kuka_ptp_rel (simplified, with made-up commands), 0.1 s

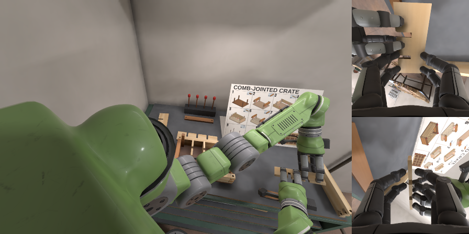R joints -28 -15 26 115 151 68 144, 559 17 112, 87 30 -38, 18 53 83, 17, tips 18 -16 146, 18 17 146, -18 17 147, -18 -16 147. L joints -7 40 44 27 157 148 -14, 612 -13 139, -18 -54 -82, 87 30 -39, 42, tips 18 28 145, 18 -30 145, -18 -30 146, -18 31 146. Torso joints 676. Base. Head 56 44. Camera 79 68 647, 40 60 -69, 83 -56 0

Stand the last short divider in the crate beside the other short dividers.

R: GRIP(10.4)
R: SET_thumb({thumb_x 0.0, thumb_y 2.4, thumb_z 0.0})
R: SET_index({index_x 0.0, index_y -1.2, index_z 0.0})
R: SET_middle({middle_x 0.0, middle_y -2.0, middle_z 0.0})
R: SET_ring({ring_x 0.0, ring_y 1.9, ring_z 0.1})
L: GRIP(27.1)
